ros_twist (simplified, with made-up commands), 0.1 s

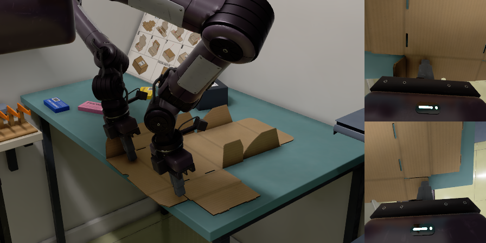R 313 -179 30, 21 2 -98, 0 -100 -2, 0. L 315 62 19, 21 -10 -97, 0 -99 10, 0. Base. Camera -221 -1006 635, 50 77 -40, 83 -56 -2

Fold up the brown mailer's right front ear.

right_twist: {linear: {x: 0.002, y: -0.030, z: -0.062}, angular: {x: 0.00, y: 0.00, z: 0.00}}
right_gripper: {position: 0.000}
left_twist: {linear: {x: -0.007, y: -0.005, z: -0.013}, angular: {x: 0.00, y: 0.00, z: 0.00}}
left_gripper: {position: 0.001}
cmd_vel: {linear: {x: 0.000, y: 0.000}, angular: {z: 0.00}}
